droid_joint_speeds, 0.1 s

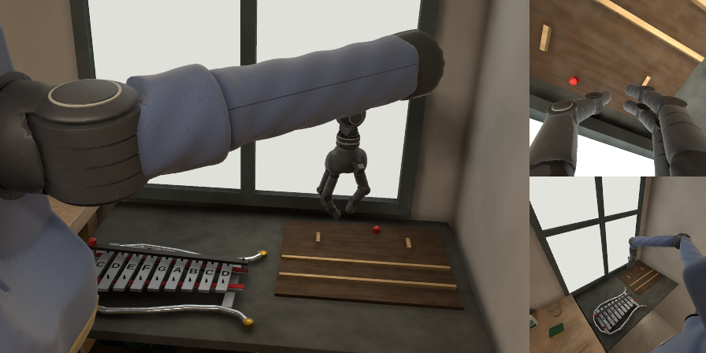R joints 96 50 -116 72 -71 10 -1, 859 -566 99, 0 1 -100, -40 92 1, 22, tips 0 -23 177, 15 22 178, -15 21 178. Torso joints 757. Base. Camera -580 -538 827, 90 11 -41, 13 -99 2

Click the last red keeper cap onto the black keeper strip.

[-0.18, -0.07, 0.12, -0.71, -0.04, 0.13, 0.47, 0.86, 0.000, 0.000, 0.000, 0.000, 0.000, 0.000, 0.000, 0.000, 0.000, 0.000, 0.000, 0.000, 0.00]
